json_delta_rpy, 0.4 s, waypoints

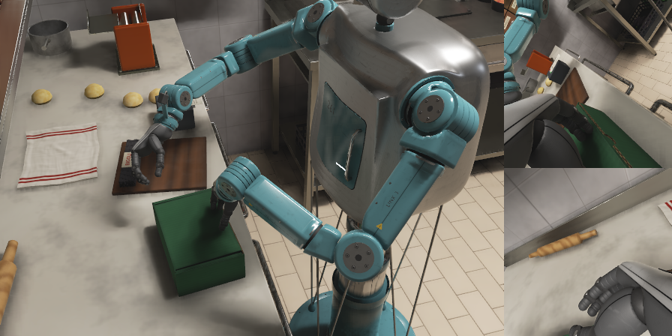R 552 -151 151, 8 91 -40, 87 -26 -42, 23, tips 16 29 124, 21 65 125, 4 69 125. L 424 -2 101, 25 -5 -97, 17 99 0, 55, tips 14 -12 124, 21 -83 125, 4 -81 125. Base. Camera 660 917 987, -26 -74 -62, -94 35 -3

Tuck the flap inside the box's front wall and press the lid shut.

{"right": {"position": {"x": -51.7, "y": -92.3, "z": 3.4}, "rotation": {"roll": -6.4, "pitch": -14.6, "yaw": 0.8}, "grip": 0.29, "thumb": {"thumb_x": -0.5, "thumb_y": -3.9, "thumb_z": 0.5}, "index": {"index_x": 0.3, "index_y": 2.7, "index_z": 0.1}, "middle": {"middle_x": 0.0, "middle_y": -1.1, "middle_z": 0.0}}, "left": {"position": {"x": -1.6, "y": -0.4, "z": 15.7}, "rotation": {"roll": -0.5, "pitch": 0.1, "yaw": 0.4}, "grip": 0.57, "thumb": {"thumb_x": 0.2, "thumb_y": 0.1, "thumb_z": 0.0}, "index": {"index_x": 0.2, "index_y": 0.8, "index_z": 0.0}, "middle": {"middle_x": 0.0, "middle_y": -0.1, "middle_z": 0.0}}, "base": {"forward": -0.7, "left": -0.2, "turn_left": 0.0}}
